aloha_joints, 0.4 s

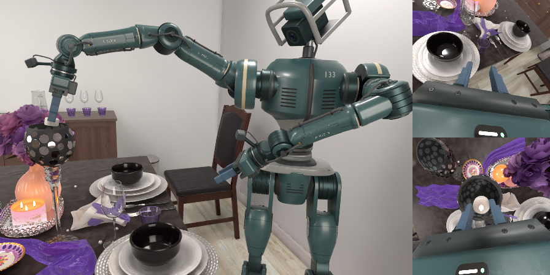R joints -35 130 -28 44 -20 63 7, 386 -761 423, 14 -25 -96, -84 -54 2, 37. L joints 91 -8 -117 88 126 -11 149, 315 -265 253, -18 -79 -59, -98 15 9, 39. Torso joints 498. Camera 1198 -189 591, -96 -14 -24, -15 99 3
[1.589, -0.141, -2.038, 1.530, 2.196, -0.197, 2.601, 0.36, -0.616, 2.261, -0.491, 0.763, -0.342, 1.104, 0.122, 0.33, 0.498]

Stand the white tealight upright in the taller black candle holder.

[1.588, -0.140, -2.037, 1.528, 2.196, -0.198, 2.600, 0.36, -0.962, 2.174, -0.279, 0.515, -0.254, 1.239, 0.058, 0.32, 0.498]
